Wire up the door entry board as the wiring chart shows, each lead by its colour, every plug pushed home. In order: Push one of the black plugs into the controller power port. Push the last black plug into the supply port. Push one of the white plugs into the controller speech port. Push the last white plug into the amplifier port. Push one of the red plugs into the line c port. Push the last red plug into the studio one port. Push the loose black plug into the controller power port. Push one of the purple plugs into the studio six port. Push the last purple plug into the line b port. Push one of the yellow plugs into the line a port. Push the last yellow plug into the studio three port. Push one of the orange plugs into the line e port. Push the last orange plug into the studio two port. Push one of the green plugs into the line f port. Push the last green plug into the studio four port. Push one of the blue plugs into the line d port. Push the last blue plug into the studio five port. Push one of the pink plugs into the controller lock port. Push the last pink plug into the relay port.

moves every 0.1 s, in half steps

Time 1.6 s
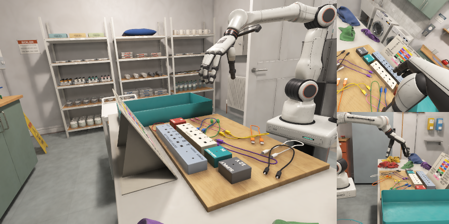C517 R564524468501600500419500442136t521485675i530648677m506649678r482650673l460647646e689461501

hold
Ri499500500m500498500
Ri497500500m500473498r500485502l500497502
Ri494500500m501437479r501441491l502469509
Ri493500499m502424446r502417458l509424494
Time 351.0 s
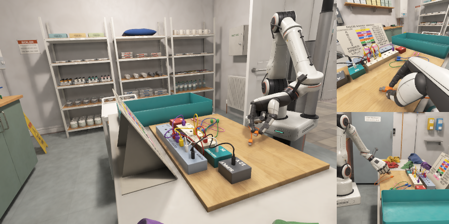C517 R591575433459579454423497564001t522551676i523581678m509564589r486561579l469559572e656461520

R484472504490514493500
R475470507485522487500
R466470508481528481500t501511497i501490497
R458472508477534480500t501513496i502488496
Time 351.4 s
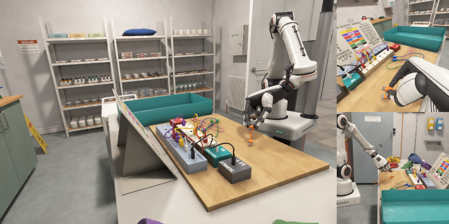C517 R586569433459578452434511574001t522551676i523581678m509564589r486561579l469559572e656461525

R455476511473538479500t501514496i502486495
R453478511471540479500t502516495i503485494
R451478510469540478500t502518495i503483494
R453480511469540478500t502520494i503482494
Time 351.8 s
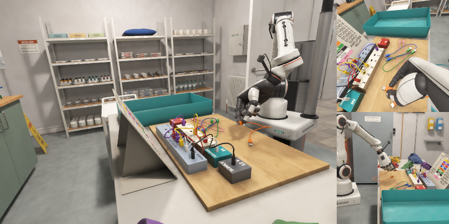C517 R574564435456573447467542585000t522552677i523581678m509564589r486561579l469559572e657461525

R453480511469538478500
R451480510467538477500i503481493
R451482510467538479500i503480493
R453484511467540479500
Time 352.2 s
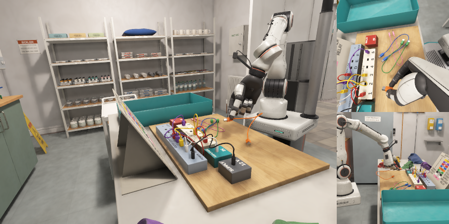C517 R563560436451566443501565576000t522552677i523581678m509564589r486561579l469559572e656461524

R455484511467538479500
R453484511467538479500
R453486511467538479500
R453490511467538479500
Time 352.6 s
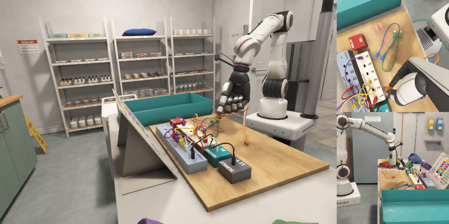C517 R553557438444560443533579552000t522552677i523581678m509564589r486561579l469559572e653461522

R453490511466536481500
R453490511464536481500
R453492509465538479500
R453492509465538479500
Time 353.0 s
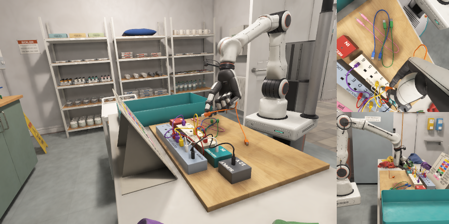C517 R542555439437555446556581516000t522552677i523581678m509564589r486561579l469559572e649461520

R453496509464536481500
R453496509464534481500
R453498509464534481500
R453498509464536481500
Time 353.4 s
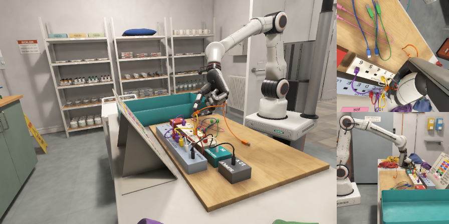C517 R532554441431552449567572482000t522552677i523581678m509564589r486561579l469559572e643462518

R453500509465536479500
R453500509465534479500
R453500509463534478500
R456502507462534480500
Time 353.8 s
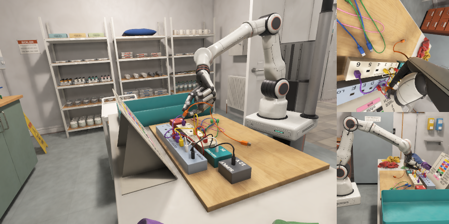C517 R521553443427552456568550446000t522552677i523581678m509564589r486561579l469559572e635464517

R454504507462534480500
R454504507463534478500
R456504507465534479500
R458506508465532479500
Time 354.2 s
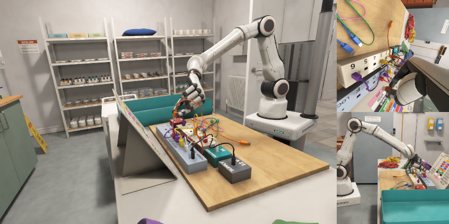C517 R508554445425554462553516417000t522552677i523581678m509564589r486561579l469559572e628466517

R462510507467528479500
R466514508470526482500
R475524505477520487500
R484532504484514491500
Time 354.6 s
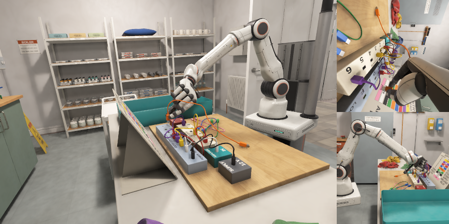C517 R500559446426557465538492408000t522552677i523581678m509564589r486561579l469559572e620469517

R493534502491508495500
R499532502496504499500
R502524501t501517495i503483494
R504518499t501511497i502489497
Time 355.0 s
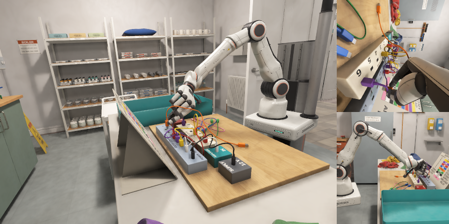C517 R499565447426557465534488407000t521552677i523581678m509564589r486561579l469559572e616471517

R504508499t501509497i502490497
Rt501510497
hold
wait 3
R504496501
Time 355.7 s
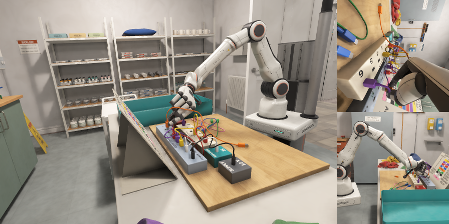C517 R499566446426557465535489407000t521552677i523582679m509564589r486561579l469559572e616471516

hold
hold
hold
R504502501499500496500
R503504503500500492500
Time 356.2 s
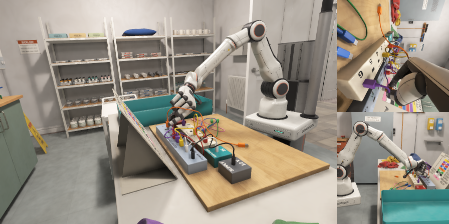C517 R500566446426557465535488407000t521552677i523582679m509564589r486561579l469559572e616471516

R501504502501498490500
R499506502500498492500
R501508502500500494500
R501506502
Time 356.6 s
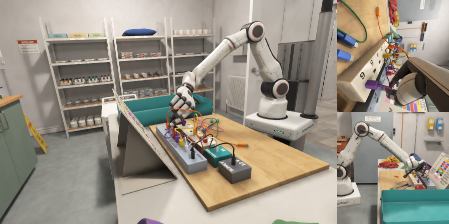C517 R500568447430562465535486407000t521552677i523582679m509564589r486561579l469559572e614472516

R502504501
R502506501
R502508501
R501506502
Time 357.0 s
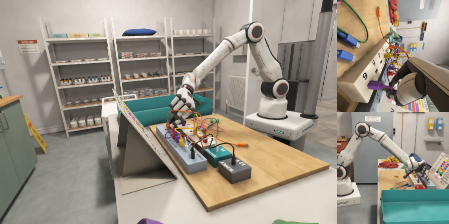C517 R500570447431563465534486407000t521552677i523582679m509564589r486561579l469559572e613472516

R501506502t501511497i501489496
R502504501t502513497i502487496
Rt502515496i502485495
Rt503517495i503483494
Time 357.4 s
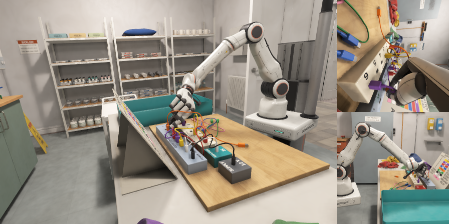C517 R500570447431563465534486407000t520552677i523582679m509564589r486561579l469559572e613473516

Rt503518494i503481493
R501506502t504526490i505473489m500499501r500500501l500500501
R499512502497500497500t505538483i507462482
R499518502495500496500i507461482m500500501
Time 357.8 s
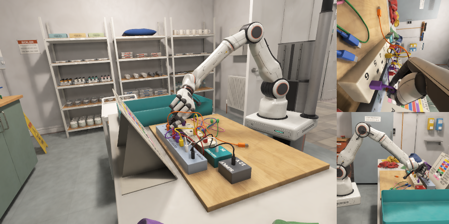C517 R500571447431563464534485407000t520554676i524582679m509563589r486561580l469559573e612473516

R499522502r499501499l501500500
R499526502501500498500l501500499
R498530501
R498528501
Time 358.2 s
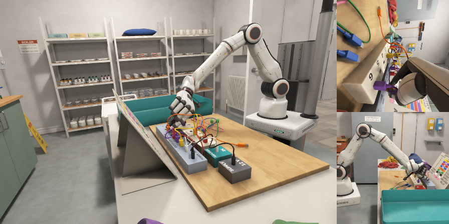C517 R500572447431563463534483408000t516556675i522583679m510564590r485561580l469559572e611474516

hold
R498520499
R498506499
R500500500
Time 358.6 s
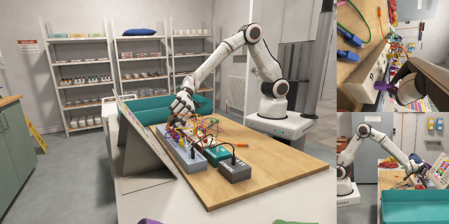C517 R500573447432563463534483408000t516557675i522584679m510564590r485561580l469559572e611474516

hold
R500502500
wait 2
R500500500
Rt509534485m500500499
Rt508524491i506469487m500499503r500499502l501499502
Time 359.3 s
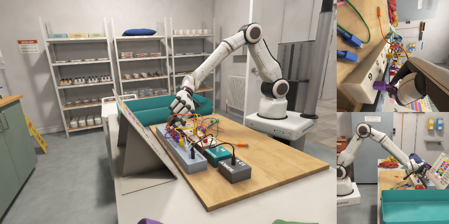C517 R500572447432564464534483407000t516556675i522583679m510564589r485561580l469559572e611474516

Rt506504498i502489495m500495506r501495505l501498504
Rt504490501i497503498m499499513r500497512l501497509
Rt503488501i493507499m499502511r500498510l501498506
Rt504489501i497508500l500499503
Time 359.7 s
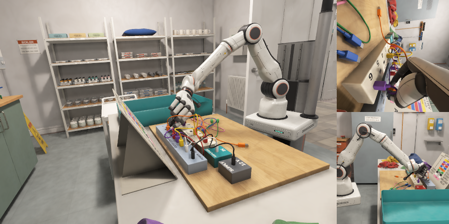C517 R500573447432564464534483407005t521548676i522586678m509562602r486557591l470556580e611474516

Ri498504500m500500503r500500503l500500502
Rt502496501i499500500l500500502
Rt501500500m500499501l501500504
Rt500509499i501495499m500499499r500500499l501500501
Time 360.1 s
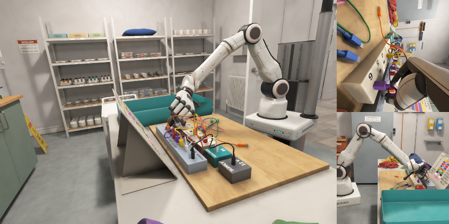C517 R500573447432564464534483407013t522541677i522589678m509562605r486557593l469556582e611474516

Rt500516497i502489497m500500495r500500496l501501497
Rt500516496i502487496m500500495
Rt500509498i501492498m500500495r500500496l501501496
Rt499500500i500499500m500500496r500500496l501501497
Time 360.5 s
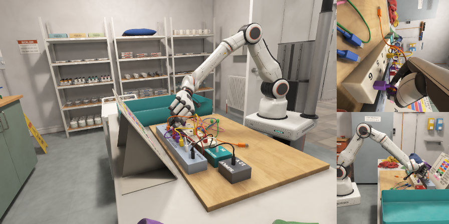C517 R500573447432564464534483407000t522552675i523583676m509562600r486557590l470557580e611474516

R501496502501500502500t499495501i499505501m500500496r500501496l500501497
R498494499505498504500t500496501i499504501m500500498r500502498l500500499
R496492499508496502500m500500502r500501502l500499502
R496490499510496503500m500500505r500500504l501498504
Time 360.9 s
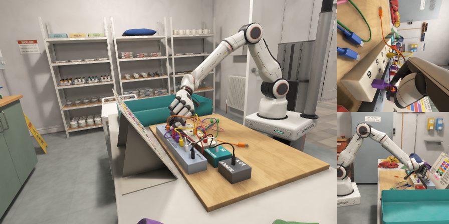C517 R499572447432564465536487407005t521548676i522587678m509562597r486558587l469557578e611474516

R498492499508496502500t500496500i500502500l500499503
Rm500500503r500500503l500500502
Rm499500503r500500503l500500503
Rm499500503r500500503
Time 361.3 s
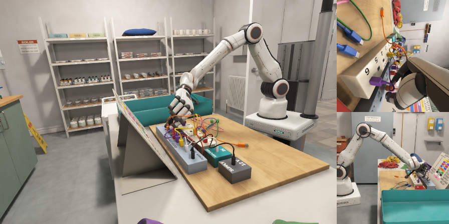C517 R499571447432564466538491408010t521544676i522589678m509562601r486558591l469556581e612473516

Rt500504500i500497500m500500504r500499503l501499503
hold
Ri500496500
Rt500503500i500496500
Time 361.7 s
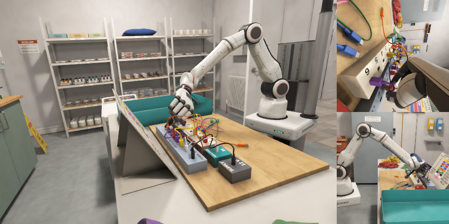C517 R499571446432564466537491408005t521548676i522587678m509562606r486557594l470555585e612473516

Rt500503500i500501500
Rt500503500
Rt500503500
Rt500503500
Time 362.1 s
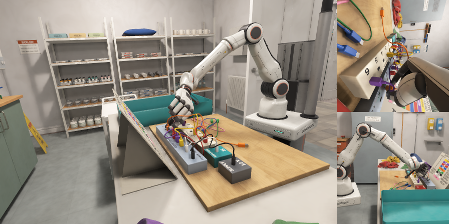C517 R499571447432564466537491408002t522551676i522587678m509562606r486557594l470555585e612473516

Rt500503500
Rt500503500
Rt500501500
Rt501511496i502487496m500500497r500501498l500501498
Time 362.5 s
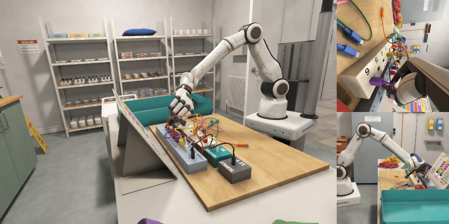C517 R499571447432564466537491408000t522554676i522587678m509562606r486557594l470555585e612473516

Rt502525490i504474490m500499495r500500496l501500496
Rt504535484i506464485r500500496l501501496
Ri506466485m500500495r500500496l501501496
Rm500500495r500500496l501501496
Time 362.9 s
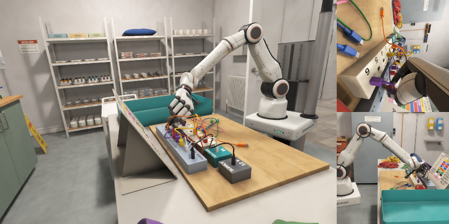C517 R499571447432564466537491408000t522556676i523584677m509562600r486557589l470556580e612473516

Rm500500496r499500496
Rm500500496r499501496l500501497
Ri506466485m500500496r500501496l500501497
Rm500500496r500501496l500501497
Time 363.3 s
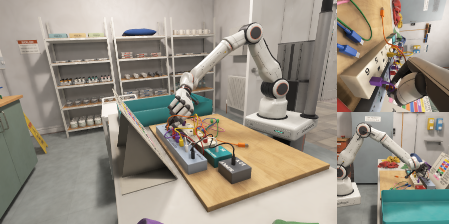C517 R499571447432564466537491408000t522556675i523584677m509562595r486558584l470558576e612473516

Rt504534485m500500496r500501496l500501497
hold
Rm500501497r499502498l500501498
hold
hold
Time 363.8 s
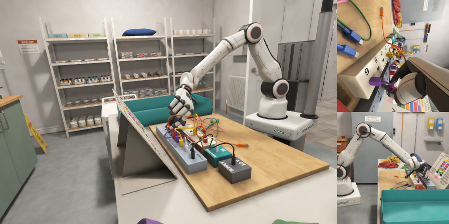C517 R498571446432564466537490408000t523556675i525585678m509563590r486559580l469559572e612473516

R503502505494500498500m500501499r500502499
R501504509487500494500
R499506510483500493500
R499510510483500493500
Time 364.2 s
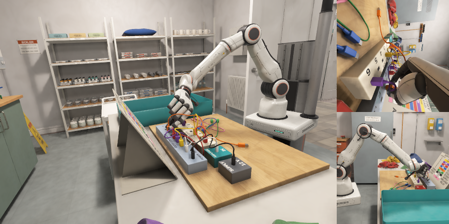C517 R498571447433563461536482409000t522557675i525585678m509564589r486561579l469559572e609475517

R500518506
R501526504
R499530502501498498500
R499532502
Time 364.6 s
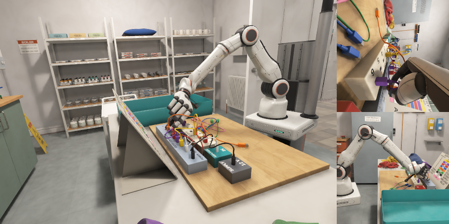C517 R498573448435562457536476410000t517559674i525586678m509564589r486561579l469559572e607476517

hold
R499524502
R500510500
R502498499
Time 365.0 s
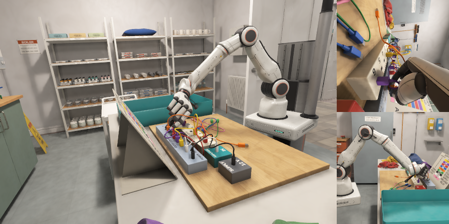C517 R498573448435563457536476410000t515561673i525587678m509564589r486561579l469559572e606477517

R502496499502500501500
hold
Ri503463483
hold
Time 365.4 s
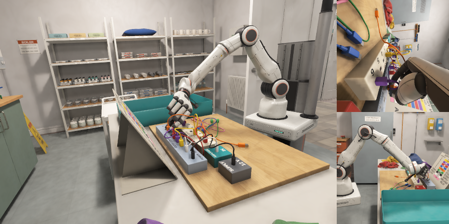C517 R498573448435563458536477410000t517560674i525586678m509564589r486561579l469559572e607476517

hold
hold
Rt510530487i506463484
R500498500t509520492i504472489m500500503r500499502l501499502
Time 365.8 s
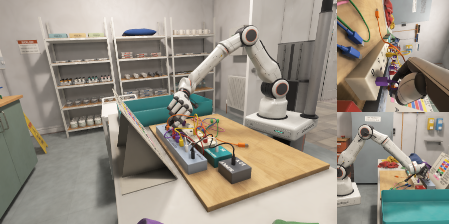C517 R499573448435564458536477410000t515559674i523586678m509564589r486561579l469559572e607476517

Rt507501499i501489496m499498510r500499506l501497508
Rt506487502i499501500m499500510r500495510l500498508
Rt506486502i499503500m499499512r500497510l501498509
Rt504487502i499504501r500499507l501499506
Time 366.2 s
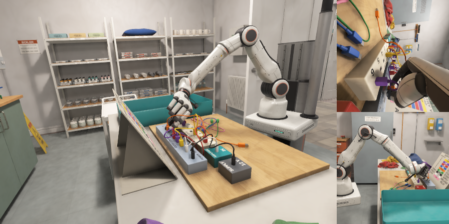C517 R498573447435563458536477410002t520551675i522586678m509563598r486557588l469557580e607476517

R501498502t502491501m500499505r500500503
Rm500500502r500500502
Ri500499500
Rt502498501
